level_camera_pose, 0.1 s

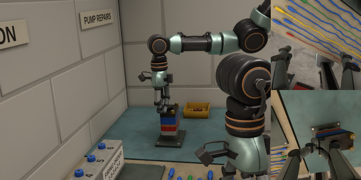R 66 382 1114, 0 100 0, 41 0 91, 0, tips 0 -3 144, 12 -5 142, -12 -5 143. L 158 359 484, 0 100 0, -18 0 98, 126, tips 0 75 145, 12 -74 147, -12 -74 147. Base. Camera 521, -2 26 97, 100 8 0
R516595529500600500541500591000t500500500i500500500m500500500 L540590371500600500482500598126t500500500i500500500m500500500 B500500500

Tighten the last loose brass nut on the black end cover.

R517595530500600500578499562000t500509495m500499500
